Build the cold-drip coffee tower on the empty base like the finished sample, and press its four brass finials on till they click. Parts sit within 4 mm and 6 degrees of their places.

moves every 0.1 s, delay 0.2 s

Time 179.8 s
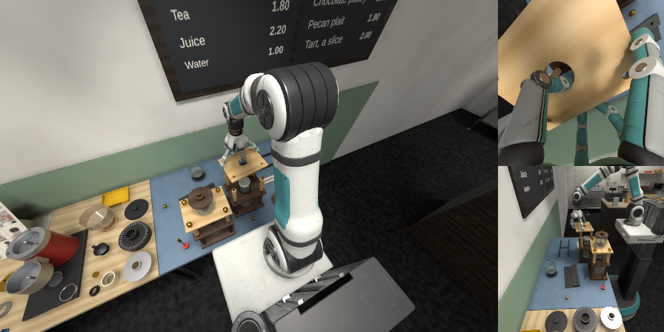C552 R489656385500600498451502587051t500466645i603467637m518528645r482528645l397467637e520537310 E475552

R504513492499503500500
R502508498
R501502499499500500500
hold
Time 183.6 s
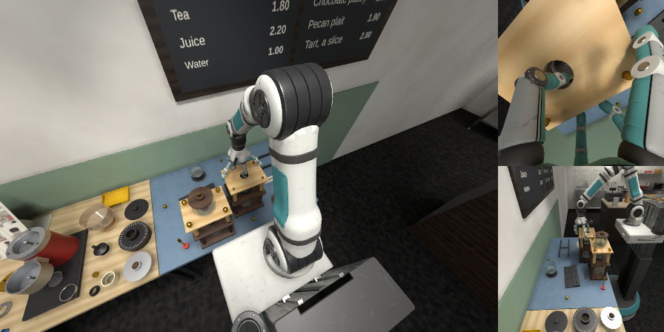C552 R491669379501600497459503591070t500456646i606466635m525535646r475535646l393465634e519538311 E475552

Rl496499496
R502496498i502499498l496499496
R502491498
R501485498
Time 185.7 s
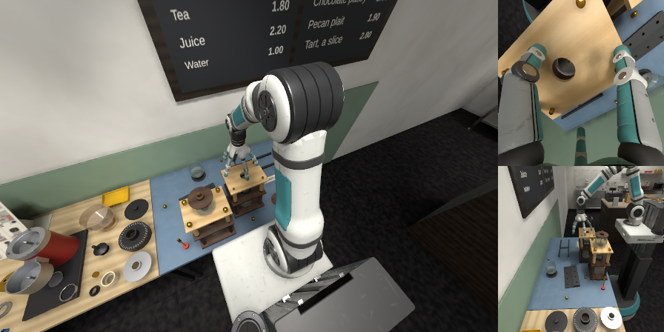C552 R491663379501600497459503591158t500410646i583473649m553573647r447573647l417473649e521536307 E475552

R493487503500499500500t500510500i493502500m495493500r505494500l507502500
R482485509501497500500t500511500i491503500m494492500r506492500l509503500
R470488515501496501500t500509500i490503500m494492500r506492500l510503500
R460493520500495501500t500506500i490503500m494492500r506492500l510503500
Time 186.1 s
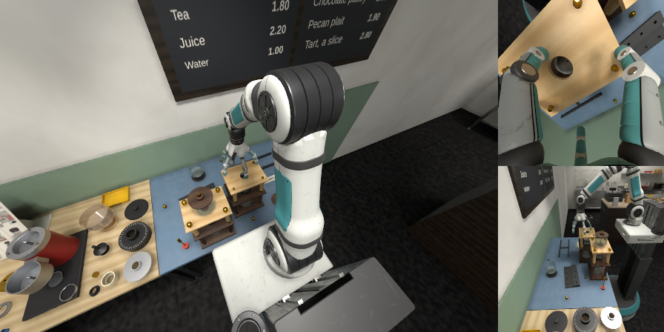C552 R489660380501600497458503591152t500417647i581474647m550569647r450569647l419474647e521536307 E475552

R454497523500493500500t500504500i490503500m494491500r506491500l510503500
R452501524500492500500t500504500i490503500m493491500r506491500l510503500
R453504523501492501500t500505500i490503500m494491500r506491500l510504500
R454509523501492501500t500507500i497501500m497496500r502497500l504501500
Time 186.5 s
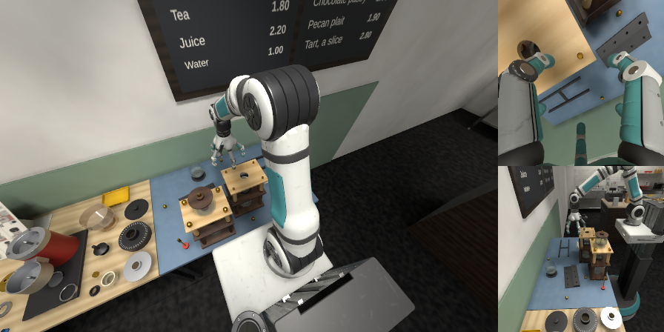C552 R473657388501600498451502587129t500427647i569477647m542558647r457559647l431477647e513540314 E475552

R455514523501492501500t500508500i497501500m498497500r503497500l504501500
R455519522501492501500t500499500i497501500m498497500r502497500l503501500
R457522522501492501500t500510500i479507498m487482498r513482498l521507498
R459525521501491501500t500499500i500500499m500499500r500499500l501500500
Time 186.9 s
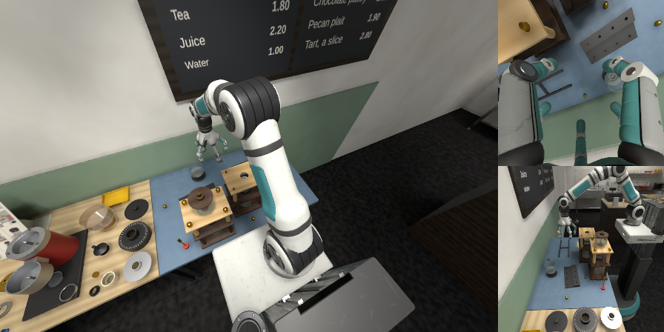C552 R452661399501600498441502580113t500434647i562480647m537551647r462552647l439480647e502550325 E475552

R461528520501491501500t500503500i502500500m502503500r498502500l498499500
R462531519501492502500t500502499i506498500m505506500r496506500l493498500
R464534519501492502500t500502500i503499500m503504500r498504500l496499500
R468538517501493501500
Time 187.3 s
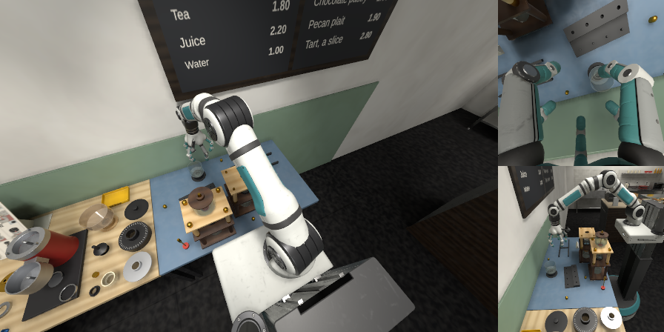C552 R433672408501600499431502572102t500437647i555482647m533546647r466546647l446482647e489566335 E475552

R472542515501493501500t500499500
R479544511501494501500
R486543508501495501500
R494536504501496501500
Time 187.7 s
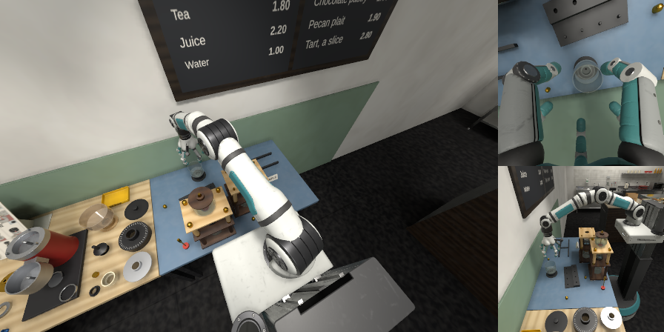C552 R418689415500600499423501564106t500439647i558481647m536549647r464549647l442481647e479589342 E475552

R499527502
R501514500
hold
hold
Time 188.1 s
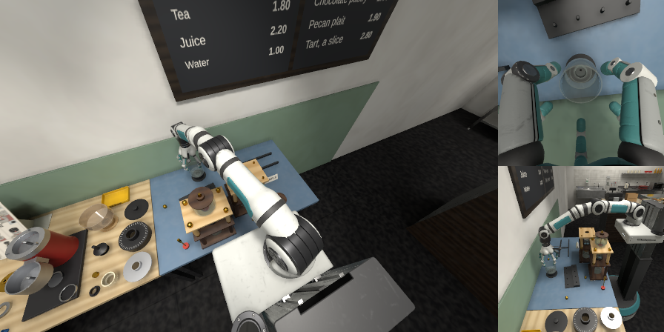C552 R414705418500600500419500559106t500439647i558481647m536549647r464550647l442481647e476605345 E475552

hold
hold
R502506500
R503513500
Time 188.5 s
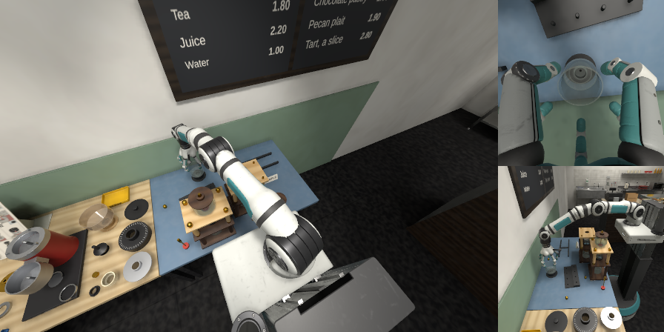C552 R414706418500600500419500559106t500439647i558481647m536549647r464550647l442481647e476606345 E475552

R503518499
R502519499
R502517499
R502513499
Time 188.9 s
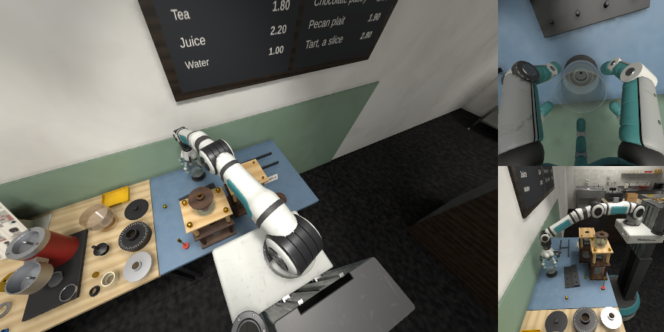C552 R414713418500600500419500559106t500439647i558481647m536549647r464550647l442481647e476610346 E475552

R501507499
hold
hold
hold
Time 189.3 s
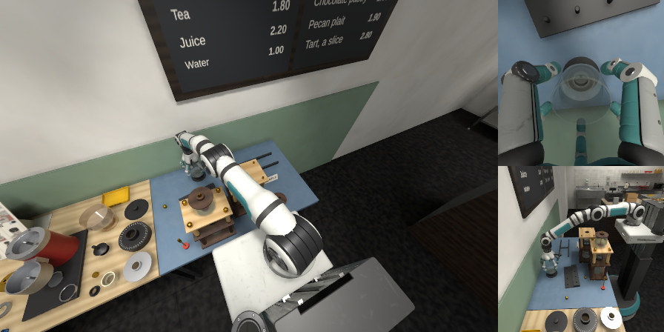C552 R414718418500600500419500559106t500439647i558481647m536549647r464550647l442481647e476615346 E475552

Rt500502500i498501500m499499500r501499500l501501500
Rt500505500i495502500m497496500r503496500l505502500
Rt500509500i492503500m495493500r505493500l508503500
Rt500510500i495502500m494492500r506491500l510503500
Rt500505500i495501500m497496500r503496500l505501500
Rt500504500i495501500m497496500r503496500l504501500
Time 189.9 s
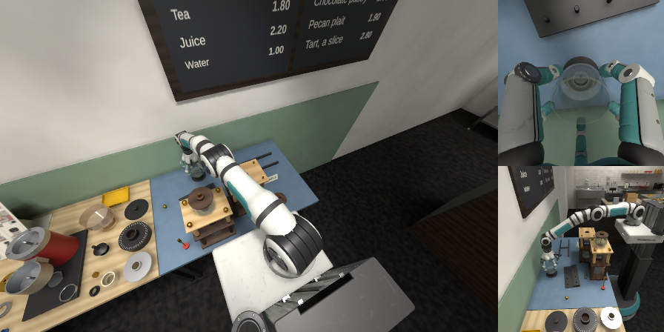C552 R414718418500600500419500559095t500445647i553483647m533545647r467545647l447483647e475615346 E475552

Rt500508499i488504498m493491498r506491498l511504498
Rt500517496i478507495m486481494r514480494l523507494
R502497499t500523493i469510490m481473489r519473489l532510489
R502490500t500522494i471510491m481474490r518474490l531510490
R502481500t500520495i473509492m483476492r517476492l528509492
R503470499t500518496i475508493m484479493r515478493l525509493
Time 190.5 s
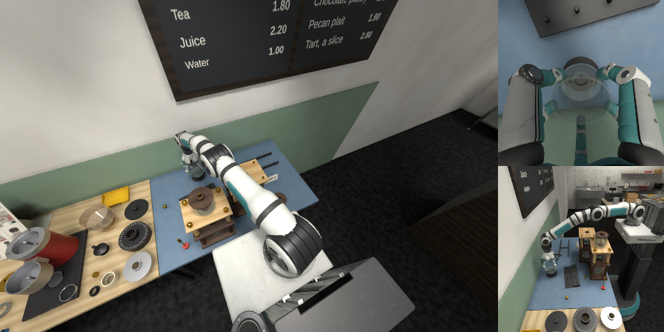C552 R414718418500600500419500559085t500449646i548484646m530541646r470541646l452484646e476615346 E475552

R505462497t500517496i477507494m485480494r514480494l523508494
R510456496t500516496i478507494m486481494r513481494l522508494
R516455494t500515497i479507495m487482495
R524454492r513482495l521507495
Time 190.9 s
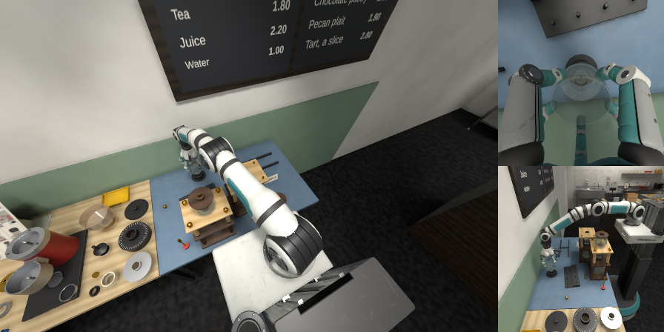C552 R415707417500600500419500559085t500450646i548484646m530541646r470541646l452484646e476605345 E475552

R529455490
R533457488500499500500
R535460487
R537461487
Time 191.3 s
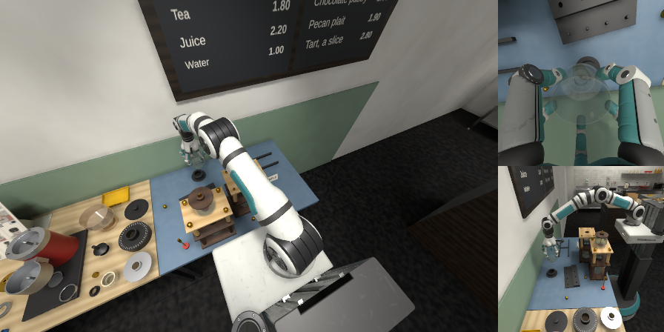C552 R424688414499600500419499559086t500449646i548484646m530541646r470541646l452484646e483582341 E475552

R538463487
R540464487
R540465486
R540465486l521508495
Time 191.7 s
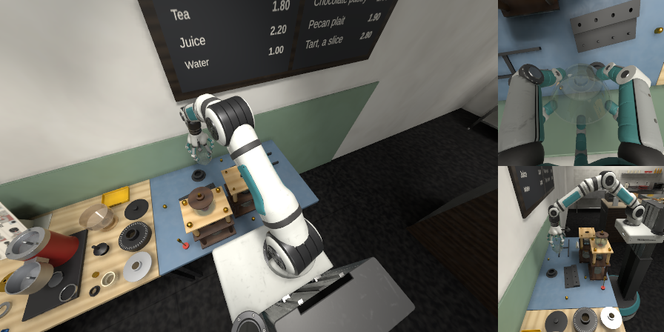C552 R439671409499600501419499559086t500449646i548484646m530541646r470541646l452484646e493563334 E475552

R540466485
R541467484
R540467483
R540468481
